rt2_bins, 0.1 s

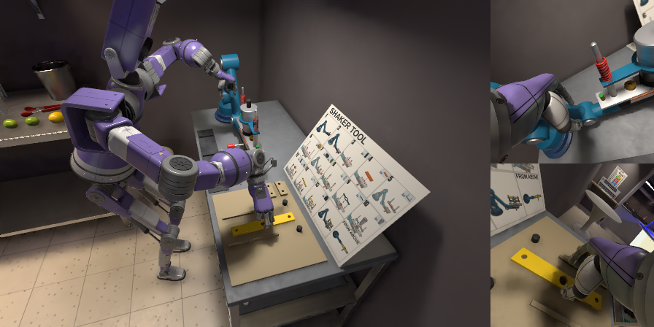R 554 -286 57, 0 0 -100, 28 -96 0, 52, tips 15 14 124, 23 81 125, 6 80 125, -10 40 66. L 404 301 247, 0 0 -100, -91 -41 0, 22, tips 15 -21 124, 15 -72 126, 6 -43 74, -10 -40 66. Base. Camera 490 -841 796, 0 76 -65, 100 0 -1

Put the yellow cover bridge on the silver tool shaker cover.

0 128 128 124 128 128 128 118 128 128 128 128 128 128 128 128 128 128 128 128 128 128 128 128 128 128 196 128 128 128 128 128 128 128 128 128 128 128 128 128 128 128
